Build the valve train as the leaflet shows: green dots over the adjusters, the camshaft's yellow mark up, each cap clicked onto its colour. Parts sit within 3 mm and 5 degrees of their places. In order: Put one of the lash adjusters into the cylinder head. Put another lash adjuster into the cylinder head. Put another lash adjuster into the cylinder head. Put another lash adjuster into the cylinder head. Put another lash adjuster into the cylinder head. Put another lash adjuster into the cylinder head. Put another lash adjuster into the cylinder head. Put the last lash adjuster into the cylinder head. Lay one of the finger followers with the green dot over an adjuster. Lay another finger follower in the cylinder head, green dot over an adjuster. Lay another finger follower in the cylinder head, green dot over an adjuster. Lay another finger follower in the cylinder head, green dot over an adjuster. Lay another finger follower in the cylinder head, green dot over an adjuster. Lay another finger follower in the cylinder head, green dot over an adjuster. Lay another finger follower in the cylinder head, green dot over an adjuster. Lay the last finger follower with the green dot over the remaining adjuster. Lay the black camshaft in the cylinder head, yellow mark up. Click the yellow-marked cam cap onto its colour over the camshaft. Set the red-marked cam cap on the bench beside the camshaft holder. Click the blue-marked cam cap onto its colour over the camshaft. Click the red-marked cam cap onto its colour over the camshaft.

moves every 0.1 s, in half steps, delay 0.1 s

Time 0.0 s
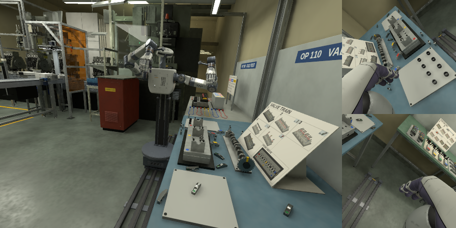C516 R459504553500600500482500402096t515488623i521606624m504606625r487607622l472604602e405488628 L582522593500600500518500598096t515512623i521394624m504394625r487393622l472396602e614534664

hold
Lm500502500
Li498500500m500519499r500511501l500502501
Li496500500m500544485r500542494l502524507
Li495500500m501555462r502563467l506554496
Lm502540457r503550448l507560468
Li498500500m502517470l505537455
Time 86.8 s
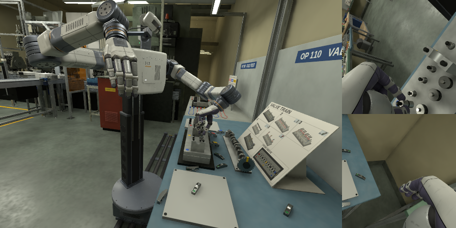C516 R471513363500600500546500411096t515488623i521606624m504606625r487607622l472604602e383491406 L538569425488595471593501463002t515467624i516445625m507455563r490457556l478459551e557527505

L455534464500512500500e462480455
L480532482497506499500e484486477
L497524495e499492494
L503514501e503496498
L503506501500500500500e502496499
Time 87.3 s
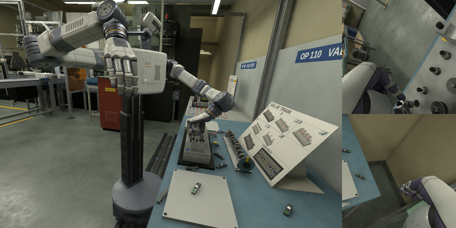C516 R471513363500600500546500411096t515488623i521606624m504606625r487607622l472604602e383491406 L532575420487595471591500458002t515467624i516445625m507455563r490457556l478459551e552524499

hold
hold
hold
hold
L499500503
L498504504501500502500
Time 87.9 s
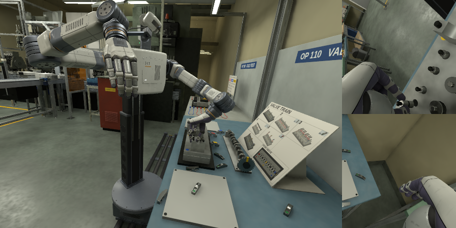C516 R471513363500600500546500411096t515488623i521606624m504606625r487607622l472604602e383491406 L532576420487595472591500458002t515467624i516445625m507455563r490457556l478459551e552524499

L498506504e504496500
L498508501e503492498
L502508499e503490498
L500512500e501496497
L500512500e499498498
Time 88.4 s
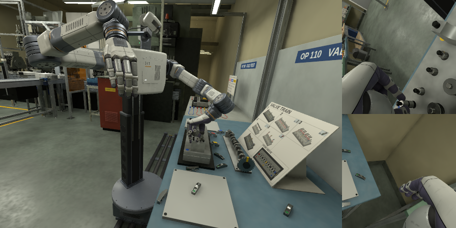C516 R471513363500600500546500411096t515488623i521606624m504606625r487607622l472604602e383491406 L532577420486595472591501458002t515467624i516445625m507455563r490457556l478459551e552523499

L500512500e501496497
L500512500e500496496
L500510500e501496497
L500508500e499498498
hold
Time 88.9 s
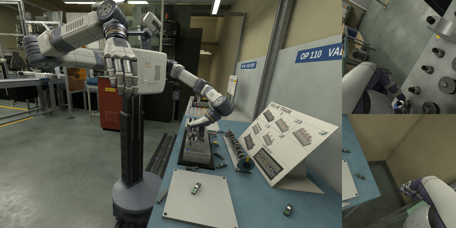C516 R471513363500600500546500411096t515488623i521606624m504606625r487607622l472604602e383491406 L532580420486595472591501458002t515467624i516445625m507455563r490457556l478459551e552522498

hold
hold
Lt501494498i501505498
Lt499500500i500501500
L500498500t500502500i500498500
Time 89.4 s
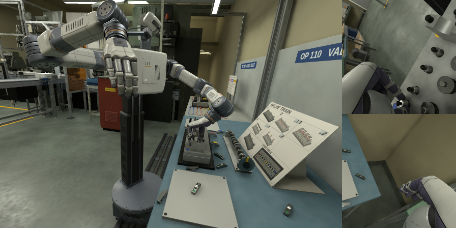C516 R471513363500600500546500411096t515488623i521606624m504606625r487607622l472604602e383491406 L532581420486595472591501458002t515467624i517445625m507455563r490457556l478459551e552522498

L500496500t500504500i499496500e504490500
L500490500t500509500i499488499m500500502r500501502l500501501
L500484500i499488500m500500504r500503503l501503503
L500470500502496499500t500503500i499492500m500501504r500502506l500502505
L500456500503488501500m499501507r500501504
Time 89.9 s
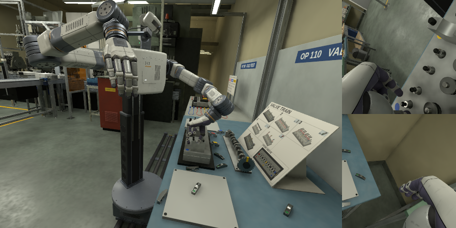C516 R471513363500600500546500411096t515488623i521606624m504606625r487607622l472604602e383491406 L532578420486595472591501458017t515476624i515432625m507455566r490460560l479461554e554520499

L502446499505474501500m499501507r500500503l500500502
L504446500509462499500r500500502l501500502
L509444495512450500500r500500502
L514444492513442502500m500500502r500500502l501500502
L522450490514438504500r500500502l500500502e536476534
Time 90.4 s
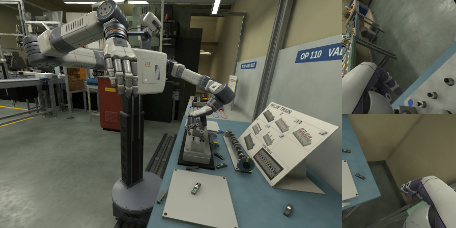C516 R471513363500600500546500411096t515488623i521606624m504606625r487607622l472604602e383491406 L534565420495597476599503489016t515475624i515431625m506457573r490460564l479461558e562516505

L530458487512436505500r500500502e534476531
L538470485513438506500e527478526
L539480484511438507500
L544490484511438507500
L544496484510436508500
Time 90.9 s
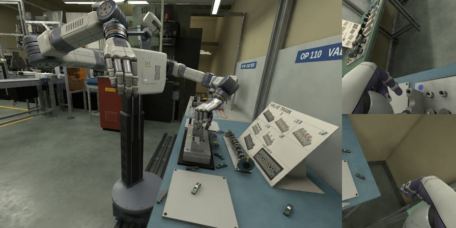C516 R471513363500600500546500411096t515488623i521606624m504606625r487607622l472604602e383491406 L542558416500599485591506540016t515475624i515431625m506457574r490460566l478461559e568511511

L544504484509436511500
L542508485507438512500
L542514485507438512500e515496521
L540518486507438512500e514494520
L538522485504436511500e514494520
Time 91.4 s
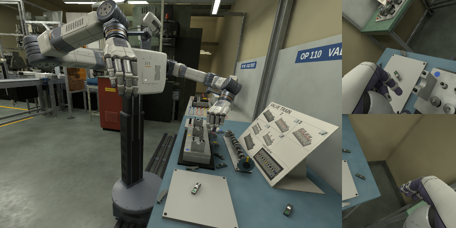C516 R471513363500600500546500411096t515488623i521606624m504606625r487607622l472604602e383491406 L552560413497600492558509581016t515475624i515431625m506457574r490460566l478461559e571511516

L534528487503438512500e512500521
L531532489501438513500e511500519
L527536491499438514500e510498517
L524540493498436513500
L520544495496436514500
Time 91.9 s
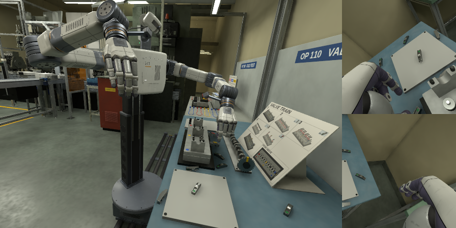C516 R471513363500600500546500411096t515488623i521606624m504606625r487607622l472604602e383491406 L559568410490599490509511599016t515475624i515431625m506457574r490460566l478461559e574511520

L516546495496438514500
L514552496494438513500
L510556497494438513500
L506558499493440511500
L504554500493446509500
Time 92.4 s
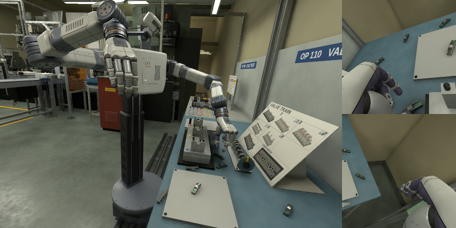C516 R471513363500600500546500411096t515488623i521606624m504606625r487607622l472604602e383491406 L562580409487597480459513590016t515475624i515431625m506457574r490460566l478461559e573518521

L503550501494452506500
L502538499495466503500
L502530499495478503500
L502520499
L500516500500496500500
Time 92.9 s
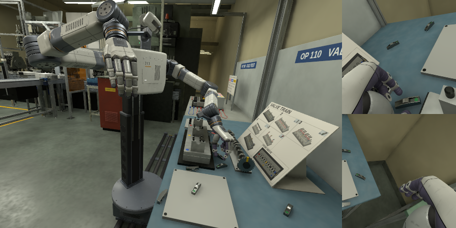C516 R471513363500600500546500411096t515488623i521606624m504606625r487607622l472604602e383491406 L563589409490596473437515576016t515475624i515431625m506457574r490460566l478461559e568528521

hold
hold
hold
Lt500496501i501497500
Lt500495501
Lt500494500i502497500
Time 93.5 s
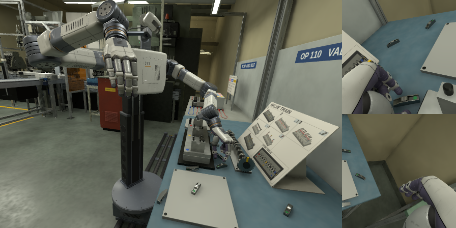C516 R471513363500600500546500411096t515488623i521606624m504606625r487607622l472604602e383491406 L563590409490596473437515576014t515472625i516429625m506457574r490460566l478461559e568529520

Lt501492499i502497500
Lt501492499i502497500
Lt501493499i502497500
Lt501493499i502497500
Lt501493499i502496500
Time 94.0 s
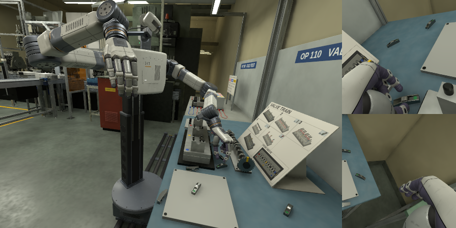C516 R471513363500600500546500411096t515488623i521606624m504606625r487607622l472604602e383491406 L563590409490596473437515576006t517462624i519425625m506457574r490460566l478461559e568529520

Lt501493499i502496500
Lt500494499i501496500
Lt500496499
hold
hold
L501512502
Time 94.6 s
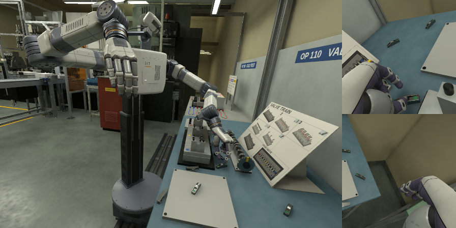C516 R471513363500600500546500411096t515488623i521606624m504606625r487607622l472604602e383491406 L563590409490596473437515576000t517453622i521420625m506457574r490460566l478461559e568529520

L502522503
L502530503
L501526502e494508497
L500522500e495504496
L500516500
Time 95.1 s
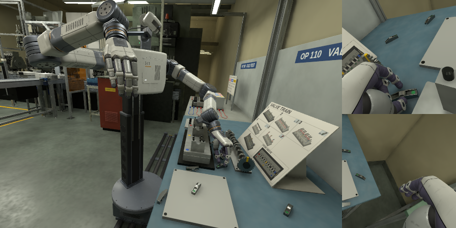C516 R471513363500600500546500411096t515488623i521606624m504606625r487607622l472604602e383491406 L563595409490596473437515576000t517453622i521420625m506457574r490460566l478461559e566531520

L500510500
L499506498
hold
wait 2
Lt500498499i501503501
Lt501493497i501502501
